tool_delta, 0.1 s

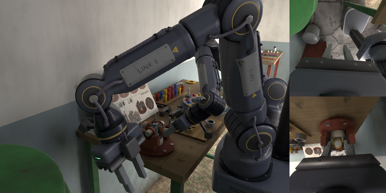R 101 433 800, -59 70 41, -57 0 -82, 39. L -19 349 415, 35 94 -1, 59 -22 78, 36. Base. Camera 1375, 0 34 94, 100 -1 0

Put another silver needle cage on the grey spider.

R491492478501502501500 L500500500 B500500500
